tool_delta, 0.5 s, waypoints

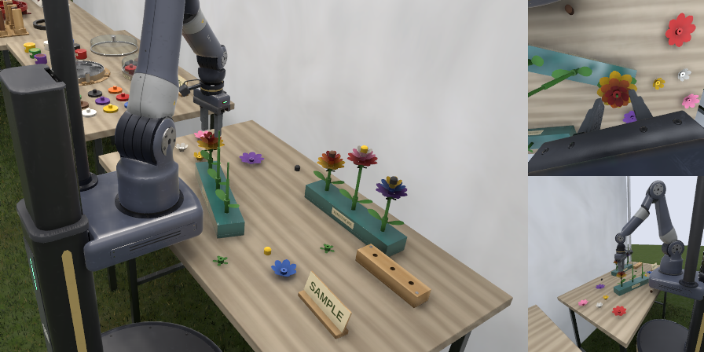R -113 690 1408, 0 100 1, -72 -1 69, 47. Base. Camera 876, 3 51 86, 100 -6 0

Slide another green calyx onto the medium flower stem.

R495413496500500513493 B500500500
